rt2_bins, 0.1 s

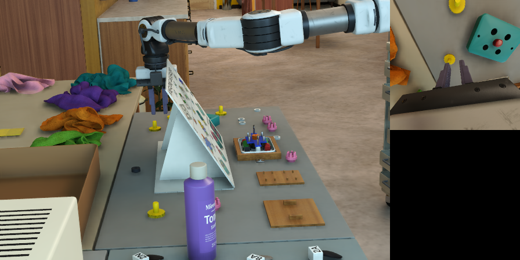R 788 -345 58, -1 0 -100, -97 24 1, 22. Base. Camera 1100 1297 497, -23 -93 -29, -97 26 -4

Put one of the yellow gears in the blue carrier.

0 129 128 127 128 128 128 204 128 128 128
